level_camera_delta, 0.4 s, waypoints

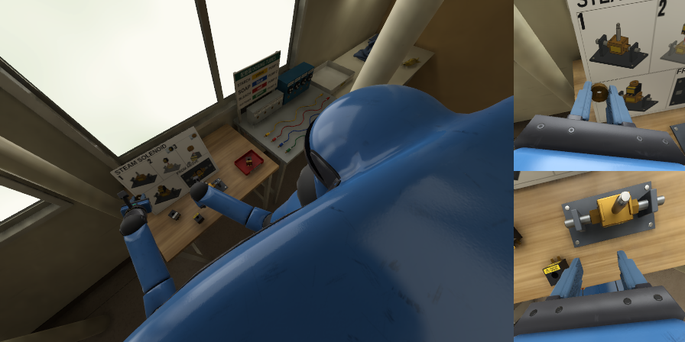R -243 828 325, -10 97 21, 76 -6 65, 58. L -533 727 297, -49 55 68, 87 23 44, 27. Base. Camera 906, 0 85 52, 100 0 0

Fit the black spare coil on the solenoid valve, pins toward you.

R440499426477483487500 L500500500500500500473 B500500500
